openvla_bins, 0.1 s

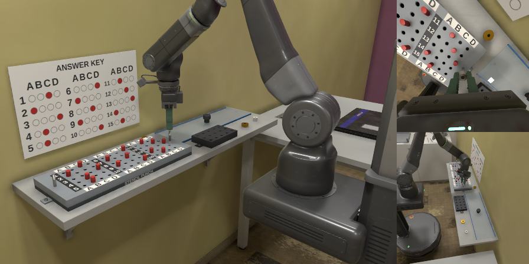R -96 -25 1196, -1 93 36, -8 -36 93, 18. Base. Camera 498, 1 -93 -36

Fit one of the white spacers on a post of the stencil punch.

129 130 129 128 128 128 20 128 128 128
